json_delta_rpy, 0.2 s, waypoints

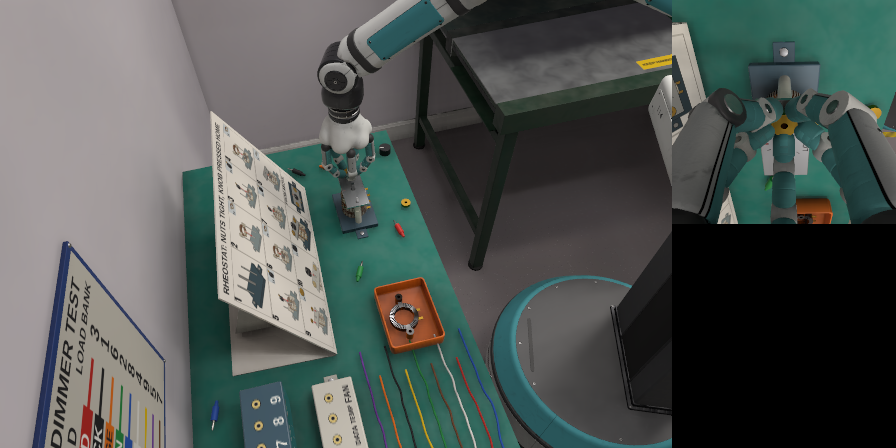R 715 -33 99, 0 0 -100, -84 55 0, 15, tips 0 -15 146, 15 -5 146, 10 13 146, -9 12 146, -15 -5 146. Camera 555 717 884, 16 -60 -78, -98 -17 -7

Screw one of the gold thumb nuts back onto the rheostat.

{"arm": {"position": {"x": 0.0, "y": -0.1, "z": -6.1}, "grip": 0.00, "thumb": {"thumb_x": 0.0, "thumb_y": 9.9, "thumb_z": -5.2}, "index": {"index_x": -15.9, "index_y": 3.5, "index_z": -9.3}, "middle": {"middle_x": -9.4, "middle_y": -11.9, "middle_z": -8.2}, "ring": {"ring_x": 7.5, "ring_y": -12.0, "ring_z": -8.1}, "little": {"little_x": 13.2, "little_y": 5.7, "little_z": -8.0}}}
